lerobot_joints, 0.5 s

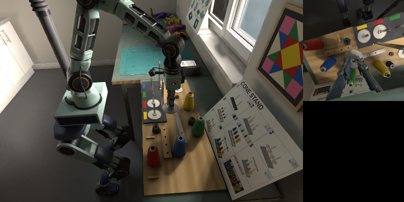R joints -21 20 -45 106 16 60 -30, 457 -126 179, 0 -1 -100, 0 100 -1, 22. Torso joints 276. Base. Camera 352 -696 727, 2 74 -67, 100 -6 -3
{"j1.pos": -21.1, "j2.pos": 19.8, "j3.pos": -45.1, "j4.pos": 105.9, "j5.pos": 15.6, "j6.pos": 60.3, "j7.pos": -30.0, "grip.pos": 16, "t1.pos": 275.8, "forward.pos": 0.0, "left.pos": 0.0, "turn_left.pos": 0.0}

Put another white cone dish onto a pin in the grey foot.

{"j1.pos": -38.4, "j2.pos": 1.4, "j3.pos": -43.3, "j4.pos": 123.8, "j5.pos": 0.9, "j6.pos": 55.4, "j7.pos": -5.3, "grip.pos": 9, "t1.pos": 275.8, "forward.pos": 0.0, "left.pos": 0.1, "turn_left.pos": 0.0}
